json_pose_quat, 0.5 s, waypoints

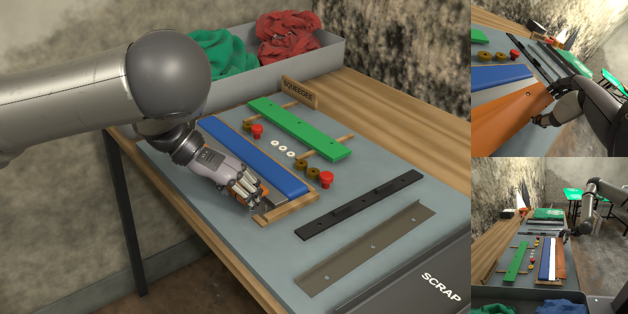R 442 -211 56, 34 -4 -94, 36 -92 17, 52, tips 9 7 105, 18 72 105, 3 72 106, -10 73 102. Base. Camera 85 -756 582, 44 69 -57, 83 -55 -3
{"arm": {"position": [0.442, -0.211, 0.056], "rotation": [0.055, 0.965, 0.197, 0.167], "gripper": 0.052, "thumb": [0.009, 0.007, 0.105], "index": [0.018, 0.072, 0.105], "middle": [0.003, 0.072, 0.106], "ring": [-0.010, 0.073, 0.102]}, "base": [0.000, 0.000, 0.000]}

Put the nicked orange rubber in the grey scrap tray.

{"arm": {"position": [0.448, -0.213, 0.061], "rotation": [0.125, 0.972, 0.178, 0.090], "gripper": 0.056, "thumb": [0.016, 0.003, 0.105], "index": [0.018, 0.068, 0.105], "middle": [0.003, 0.074, 0.105], "ring": [-0.010, 0.075, 0.102]}}
